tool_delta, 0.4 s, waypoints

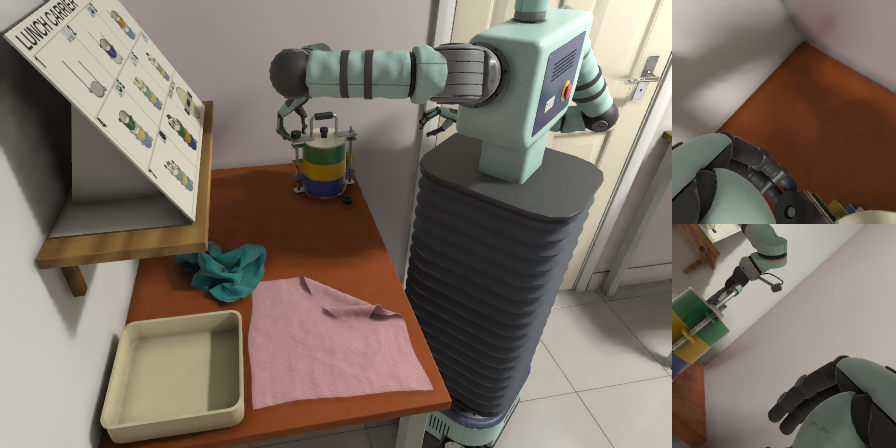R 284 633 1355, -72 70 6, -69 -72 6, 22, tips 13 22 105, 18 56 106, 4 56 105. L -103 564 1179, 22 97 6, 94 -23 25, 30, tips 14 -18 104, 18 -61 105, 3 -61 105. Base. Camera 753, 1 59 80, 100 -1 0

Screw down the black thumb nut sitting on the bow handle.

R500500500500500500499t500500500i499500499m500500500 L500500500500499502481t500495500i500504500m500505500 B500500500
